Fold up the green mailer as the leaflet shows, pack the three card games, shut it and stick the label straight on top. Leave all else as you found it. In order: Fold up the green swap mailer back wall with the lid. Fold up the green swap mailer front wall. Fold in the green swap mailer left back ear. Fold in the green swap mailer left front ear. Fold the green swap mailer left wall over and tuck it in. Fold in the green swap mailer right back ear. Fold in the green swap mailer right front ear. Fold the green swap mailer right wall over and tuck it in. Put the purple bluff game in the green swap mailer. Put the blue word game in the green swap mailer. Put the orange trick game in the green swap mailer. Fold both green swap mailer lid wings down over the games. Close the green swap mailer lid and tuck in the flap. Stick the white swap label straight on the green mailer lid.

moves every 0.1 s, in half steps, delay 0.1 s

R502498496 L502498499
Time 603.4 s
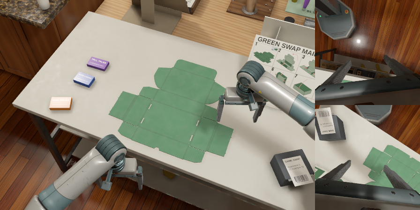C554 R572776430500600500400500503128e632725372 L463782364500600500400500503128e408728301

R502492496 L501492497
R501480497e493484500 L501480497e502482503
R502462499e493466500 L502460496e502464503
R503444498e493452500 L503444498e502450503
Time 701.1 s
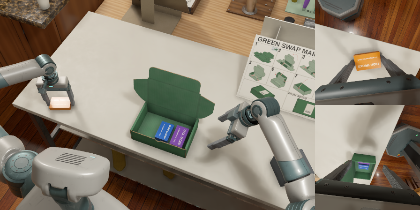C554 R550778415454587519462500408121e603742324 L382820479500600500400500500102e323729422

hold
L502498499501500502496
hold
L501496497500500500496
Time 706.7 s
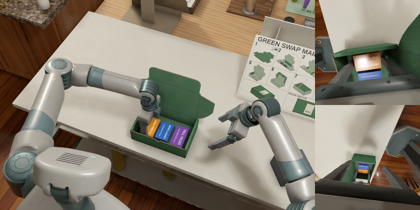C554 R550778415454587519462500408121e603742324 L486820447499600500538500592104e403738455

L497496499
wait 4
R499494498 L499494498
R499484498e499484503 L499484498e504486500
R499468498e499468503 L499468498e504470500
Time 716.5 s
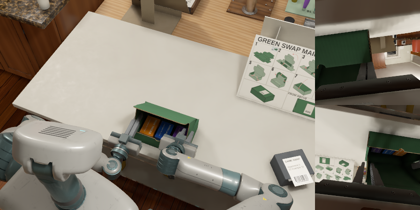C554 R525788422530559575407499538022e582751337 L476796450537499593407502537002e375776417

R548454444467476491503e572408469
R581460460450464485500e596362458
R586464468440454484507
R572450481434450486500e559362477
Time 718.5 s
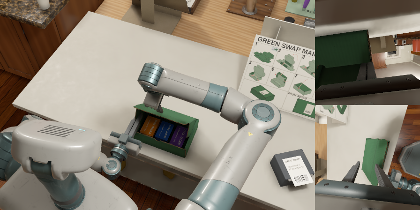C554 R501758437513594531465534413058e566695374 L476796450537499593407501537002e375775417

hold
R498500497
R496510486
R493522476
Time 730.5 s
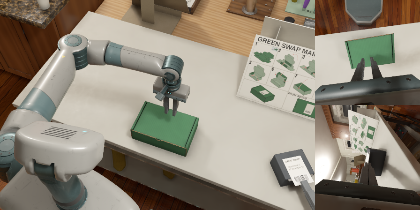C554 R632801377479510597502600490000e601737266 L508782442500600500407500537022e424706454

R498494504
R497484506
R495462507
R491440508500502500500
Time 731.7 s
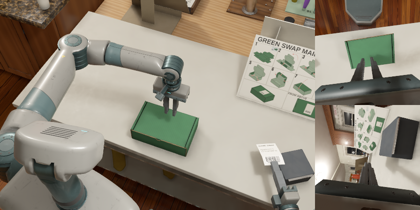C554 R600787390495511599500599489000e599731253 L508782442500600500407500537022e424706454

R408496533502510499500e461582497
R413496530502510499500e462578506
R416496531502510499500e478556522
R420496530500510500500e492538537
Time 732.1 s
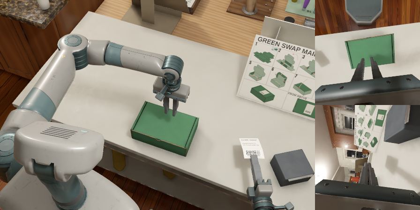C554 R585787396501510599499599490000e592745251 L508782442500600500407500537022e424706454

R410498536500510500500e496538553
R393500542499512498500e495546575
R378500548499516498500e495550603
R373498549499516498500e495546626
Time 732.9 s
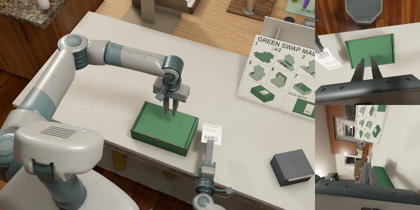C554 R544787413519510598498600490000e590760286 L508782442500600500407500537022e424706453

R373500549498516501500e438512710
R369502549499518498500e409518701
R369504549499518498500e387522682
R369510549499518498500e370528657
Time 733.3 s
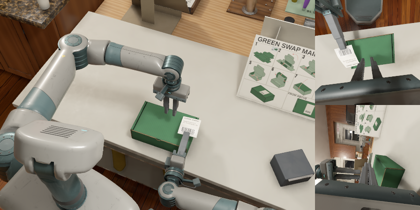C554 R521788422529510595497599491000e581763323 L508782442500600500407500537022e424706453

R384514543498516501500e373528620 L499498498
R425510526e416518570
hold
hold
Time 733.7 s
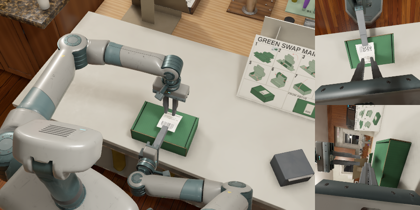C554 R502790429537510592496599490000e559767346 L508782442500600500407500537022e424706453

hold
hold
hold
R497498499
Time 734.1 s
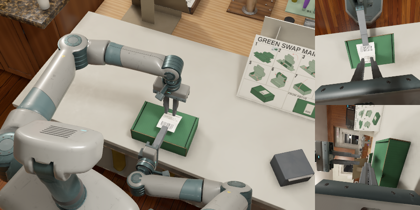C554 R503790429536511592496599490000e558768347 L508782442500600500407500537022e424706453

R499498498
hold
hold
R498518497502500499500 L508532521
R497536495 L515564542
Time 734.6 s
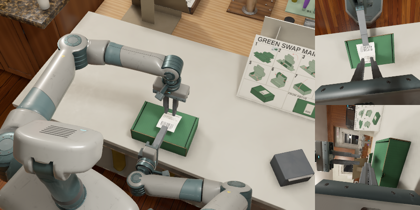C554 R502790429536511593496599490000e559768347 L508782442500600500407500537022e424706453

R496546498 L515588542
R499538498 L511586526e515546489
R499522498 L505572509e513540490
L500554500e508526493
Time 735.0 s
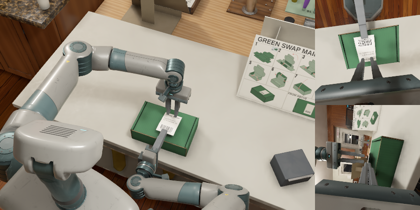C554 R502796429537510593496599491000e557771345 L510794448499600499407500537022e427714452

L498530497e504518495
L499514498
R499494498 L499510498
R499490498500500500513
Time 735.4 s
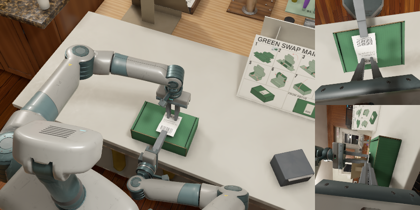C554 R502798429536510593496600491000e556771345 L511802449500600500407500537022e427717451

R499488498 L499508498
R498490497
R493492481 L499506498
R486494460
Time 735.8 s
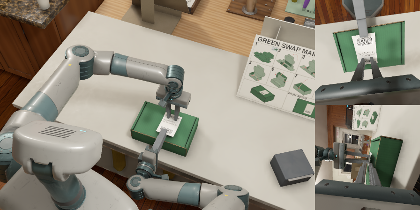C554 R502797429536510593496599491013e557770345 L511802449500600501407500537022e427717451

R482494434e499516482
R486494418e502516476 L498504497
R519494414e530504464 L497488495
R556494421e559490450 L494474485
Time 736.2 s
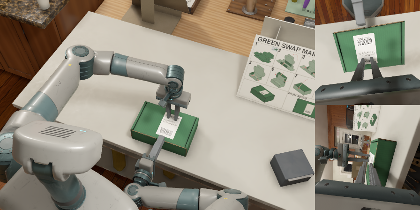C554 R499796419536510593496599490013e556773342 L511802449500600500407500537022e427717451

R586494433e583474440 L485478458
R597492441502500499518e590464436 L475496434
R602492449e592454435 L478522443
R604494456500500500533e588450432 L488534472
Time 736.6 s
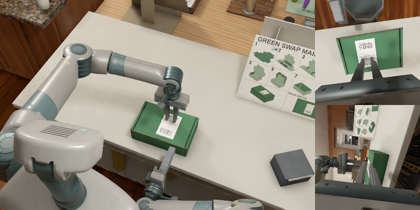C554 R512795406536510593496599491017e569770332 L508800443500600500407500537022e425716452

R605494457e584444430
R600494460e575444431 L499508498
R568496474 L497490495
R532498488 L495474487
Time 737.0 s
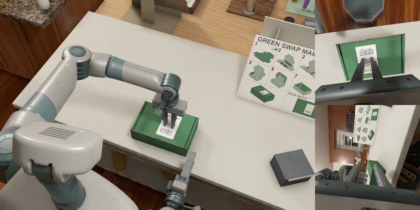C554 R531794398536510593496599490050e585760319 L507802440500600501407500537022e424718452

R505498497 L483476459
L472494436
L474522443
L488536472
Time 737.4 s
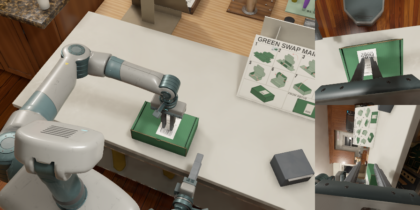C554 R535794397536510593496599490050e588757315 L505800434500600500407500537022e423717452

hold
L500510500
L500508500
L500498500e503494501
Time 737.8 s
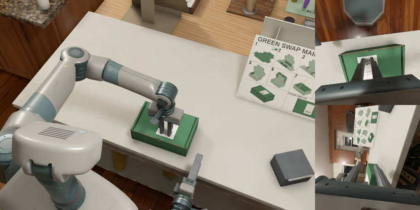C554 R535794396536510593496599491050e588757316 L503802430500600501407500537022e423719452

L500464500e499474505
L502424503500500500540e501450509
L506404518500500500540
L512410532500500500540
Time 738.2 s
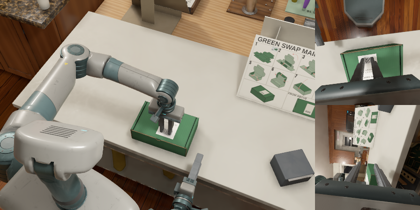C554 R535794397536510593496599490050e588758316 L504797431500600500407500537039e423715453

L515422545500500500518
L516430546
L511452531
hold
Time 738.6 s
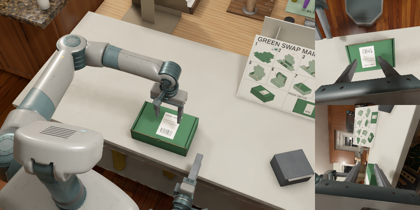C554 R535794397536510593496599490050e588758316 L506784437500600500407500537080e423706454

hold
hold
hold
hold
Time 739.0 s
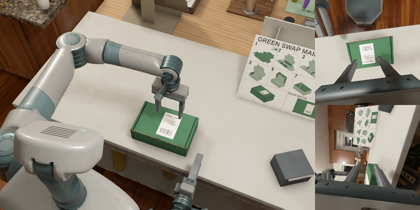C554 R535794397536510593496599490050e588758316 L507779440500600500407500537080e423705454

hold
hold
hold
hold
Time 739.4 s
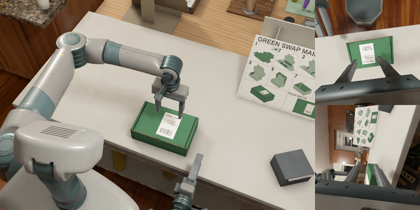C554 R535794397536510593496599490050e588758316 L507779440500600500407500537080e423705454

hold
hold
hold
hold
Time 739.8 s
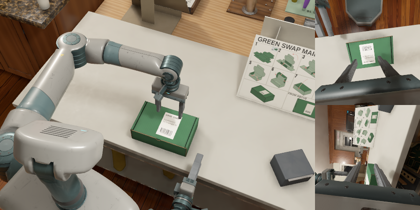C554 R535794397536510593496599490050e588758316 L507779440500600500407500537080e423705454

done
